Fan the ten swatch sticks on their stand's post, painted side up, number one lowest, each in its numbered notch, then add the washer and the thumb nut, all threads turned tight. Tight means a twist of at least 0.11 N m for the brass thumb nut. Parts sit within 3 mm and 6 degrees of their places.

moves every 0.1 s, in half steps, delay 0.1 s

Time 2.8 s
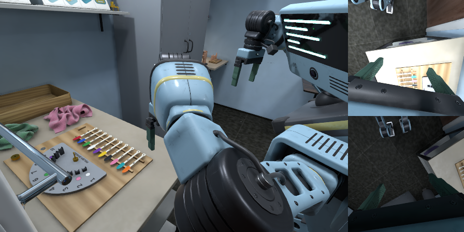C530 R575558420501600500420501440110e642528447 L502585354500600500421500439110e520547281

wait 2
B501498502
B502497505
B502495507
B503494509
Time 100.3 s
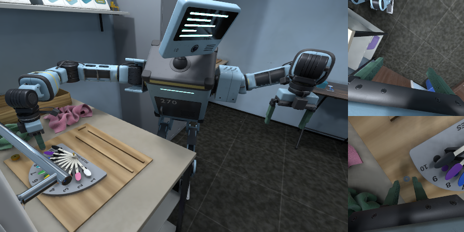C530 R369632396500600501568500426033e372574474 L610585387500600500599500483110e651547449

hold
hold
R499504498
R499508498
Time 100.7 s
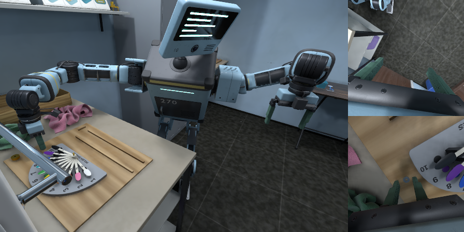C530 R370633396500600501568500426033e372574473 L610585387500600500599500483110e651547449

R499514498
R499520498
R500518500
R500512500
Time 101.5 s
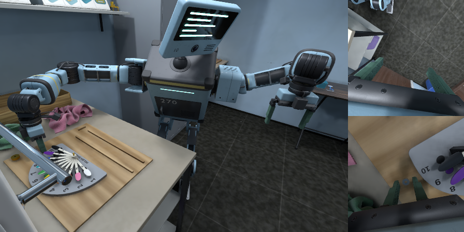C530 R370637396500600500568500426033e372575473 L610585387500600500599500483110e651547449

hold
hold
hold
hold
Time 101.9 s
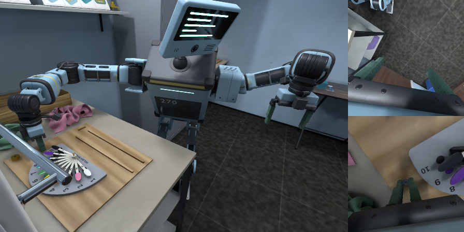C530 R370637396500600500568500426016e372575473 L610585387500600500599500483110e651547449

R498500501
R498492501
R500470500500498500500
R508450498500494500500
R528438490500478500500
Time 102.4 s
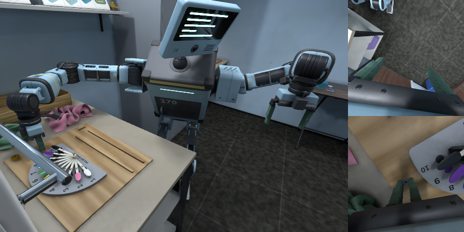C530 R369634396500600500568500427016e372575473 L610585387500600500599500483110e651547449

R550434480500458500500e509474479
R580448467500432500500e514472463
R605466458500410500500e519474449
R616486455502400499500
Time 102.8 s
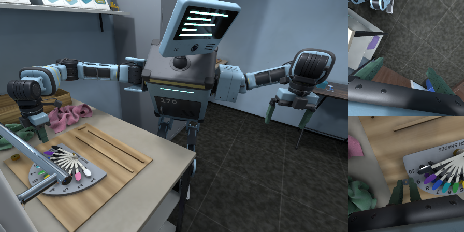C530 R380621392500600500587500451016e374570469 L610585387500600500599500483110e651546449

R616494453500400500500
R607508459500410500500
R592512464499422498500
R562510476499448498500e521494465
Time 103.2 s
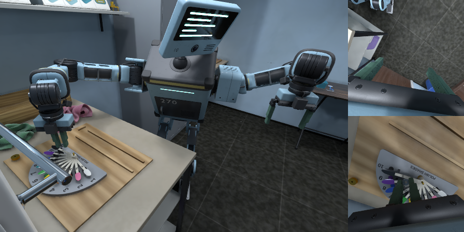C530 R405620382499600500598501521016e379567455 L610585387500600500599500483110e651547449

R530506487500472500500e510494485
R512502497
hold
hold
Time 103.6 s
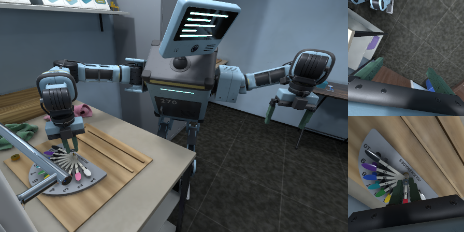C530 R414622379500600501588500547016e382567450 L610585387500600500599500483110e651547449

R498500499499500498500
hold
R500500500500500500500
hold
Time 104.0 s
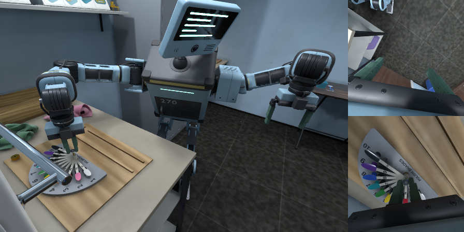C530 R413622379501600500588499547016e382567450 L610585387500600500599500483110e651547449

R500502500
R499504498
R499508498
R500508500
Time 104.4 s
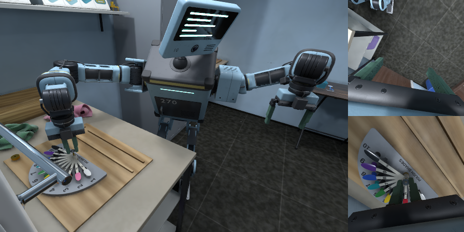C530 R413622379500600500588500547016e382567450 L610585387500600500599500483110e651547449

R500508500
R500508500
R500510500
R500510500
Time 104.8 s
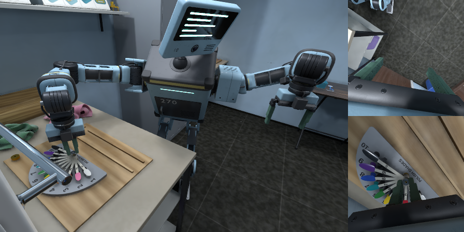C530 R413624378500600500588500547016e382568450 L610585387500600500599500483110e651547449

R500510500
R500508500
hold
hold
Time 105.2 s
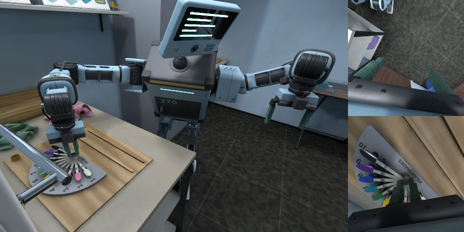C530 R414626378500600500588500547016e382569449 L610585387500600500599500483110e651547449

hold
R500500500500500500510
R500500500500500500509
hold
hold
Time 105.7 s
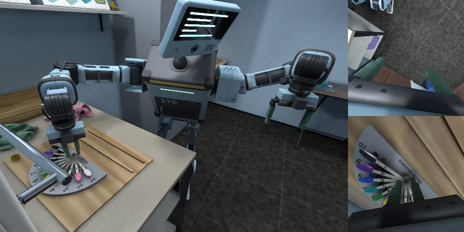C530 R414626378500600500588500547025e382569449 L610585387500600500599500483110e651547449

R500498500
R500494500
R500486500
R500476500
R496474501
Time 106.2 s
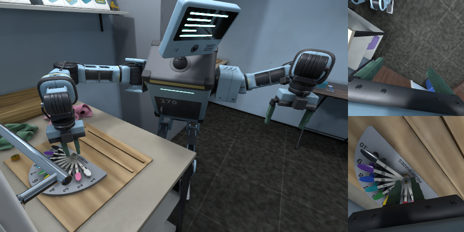C530 R413625379500600500588500547025e382568450 L610585387500600500599500483110e651547449

R486480502500496500500
R465488500500490500517
R435496500500484500500
R411500502500478500500e487500527
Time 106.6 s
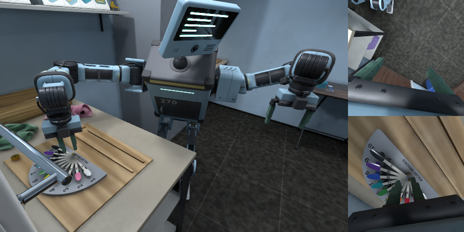C530 R410620379500600500587500550029e382567451 L610585387500600500599500483110e651547449

R393502503500474500500
R388506502500472500500
R385516504500472500500
R386526501500472500500
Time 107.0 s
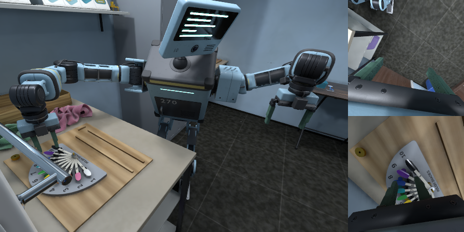C530 R388621379501600501576499565042e379569456 L610585387500600500599500483110e651547449

R387538503501472502500e500514494
R393540503499472502500e503510489
R407532501498476501500
R434520500498482501500
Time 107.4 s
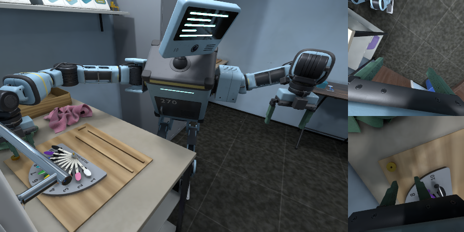C530 R364627380501600501561499579042e379572455 L610585387500600500599500483110e651547449

R465510500501490502500
R485502498501496502500
hold
hold
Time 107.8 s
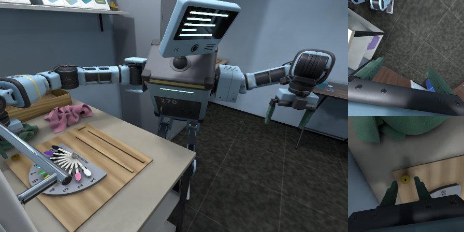C530 R354630380501600501554499584042e380574452 L610585387500600500599500483110e652546449

R500500500
hold
R500502500
R501504498
R501510498
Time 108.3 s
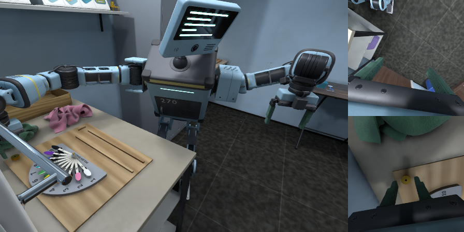C530 R354631380501600501554499584042e380574452 L610585387500600500599500483110e651546449

R501516498
R502522499
R502524499
R500518500
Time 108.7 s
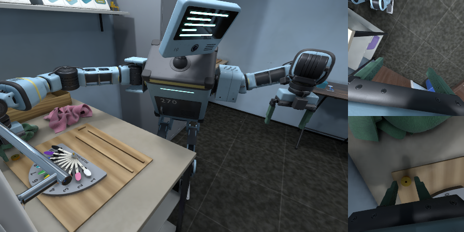C530 R354634379501600501554499584042e380575452 L610585387500600500599500483110e651546449

R500510500
R500506500
hold
hold
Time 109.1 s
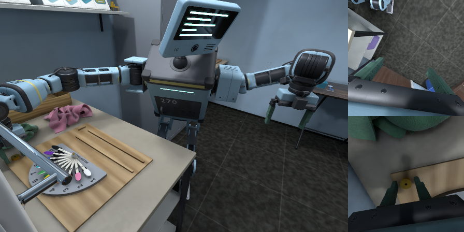C530 R354637379501600501554499584042e380576452 L610585387500600500599500483110e651546449

R500500500500500500460
R500500500500500500460
R500500500500500500468
hold
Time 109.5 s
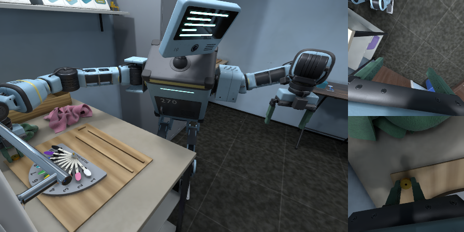C530 R354637379501600501554499584026e380576452 L610585387500600500599500483110e651546449

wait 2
R500496500
R502492499500498500500
R508480500500492500500
R516468499500480500500
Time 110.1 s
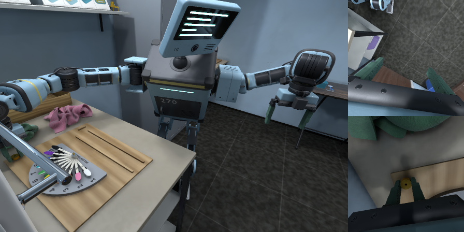C530 R355635379501600501553499585025e380576452 L610585387500600500599500483110e651546449

R539458499500454500500
R564454499500428500500e491478521
R583454499500408500500e493476519
R594454501500394500500e495480512
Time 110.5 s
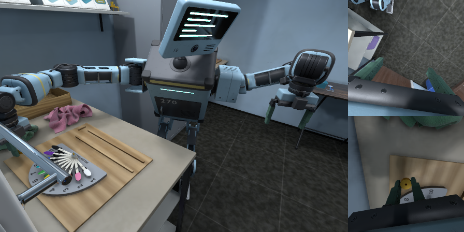C530 R365626379500600500514500599025e379573455 L610585387500600501599500483110e651547449

R596462500499390498500e497484505
R598474499501388498500e503490497
R597484498502388499500e506494490
R597494498500388500500e508496485
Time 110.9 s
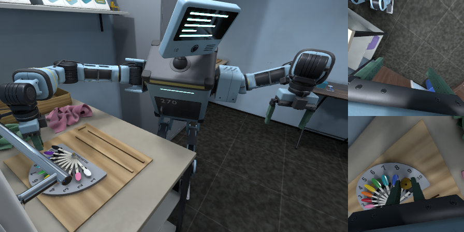C530 R386619379500600500436500577025e378569456 L610585387500600500599500483110e651547449

R595500498499390498500e509498481
R593500499501392498500e512498478
R582500497501406498500e512498478
R564502499500428500500e511500480
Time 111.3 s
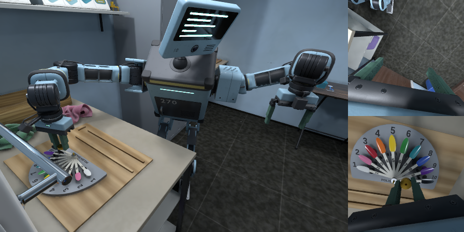C530 R406619379500600501400500506025e381568453 L610585387500600500599500483110e651547449

R537508500500456500500e506502490
R517510501499480498500
R504510501499494498500
R500506500
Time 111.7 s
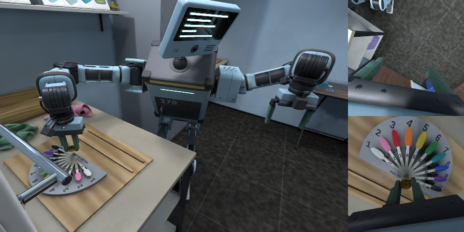C530 R413620379500600500402500478025e382569450 L610585387500600500599500483110e651547449

hold
hold
R499502498
R499506498
R499508498
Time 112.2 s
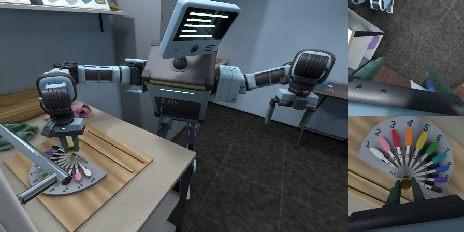C530 R413621379500600500402500478025e382569450 L610585387500600500599500483110e651547449

R500508500
R500508500
R500508500
R500508500
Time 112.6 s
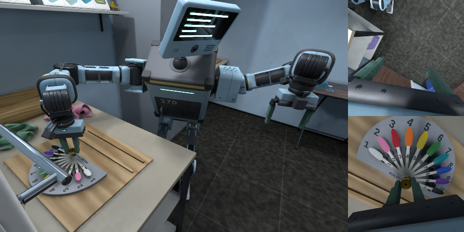C530 R413623378500600500402500478025e382570450 L610585387500600500599500483110e651547449

R500508500
R500508500
R500506500
hold
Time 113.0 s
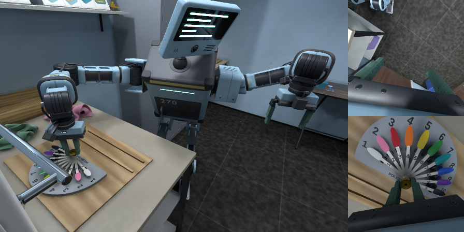C530 R413625379500600500402500478025e382571450 L610585387500600500599500483110e651547449

hold
hold
R499500498500546500509
R499500498500592500500e501498498
R499500498500608500500
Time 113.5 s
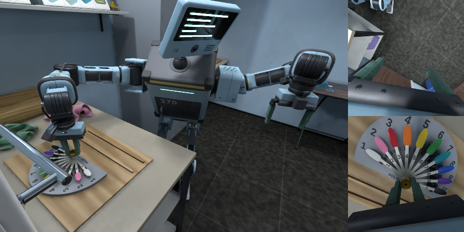C530 R414625379500600500400500491026e382571450 L610585387500600500599500483110e651547449

R500500500501610502500e501494498
R500500500501610502500
R500500500500610500500e501494498
R500500500500612500500
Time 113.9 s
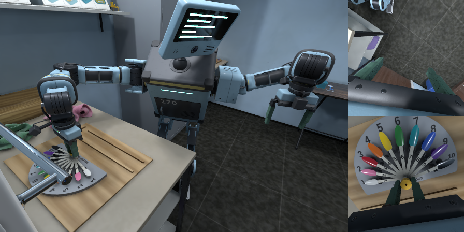C530 R413625379500600501425500566026e382570449 L610585387500600500599500483110e651547449

R500500500500610500500
R500500500500610500500e500494500
R500500500500610500500
R500500500500610500500
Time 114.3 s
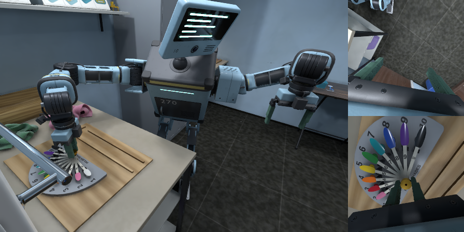C530 R413625379500600500499500600026e382569450 L610585387500600500599500483110e651547449

R500500500500610500500e499494498
R499500498500610500500
R499500498500610500500
R499500498500610500500e502494499 Le501500502
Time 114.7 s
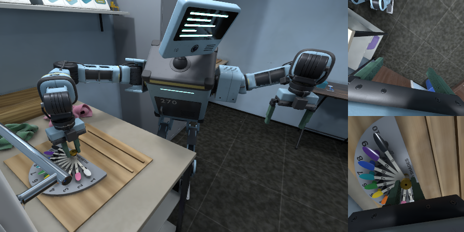C530 R413625379500600500573500569026e382568450 L610585387500600500599500483110e651547449

R499500498500610500500
R499500498501610502500
R499500498500610500500e502494499
R499500498500610500500
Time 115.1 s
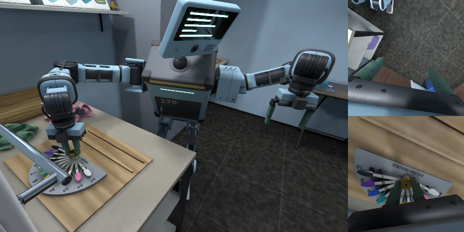C530 R414625379500600501600500494026e382568449 L610585387500600500599500483110e651547449

R499500498500612500500
R499500498500612500500e502494499
R499500498499610502500
R499500498499610502500
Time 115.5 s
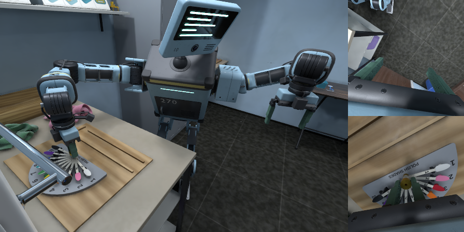C530 R414625379501600501563500422026e383567449 L610585387500600500599500483110e651546449

R499500498500610500500e501494502
R500500500500610500500
R499498498500612500500e501488504
R499498498500610500500
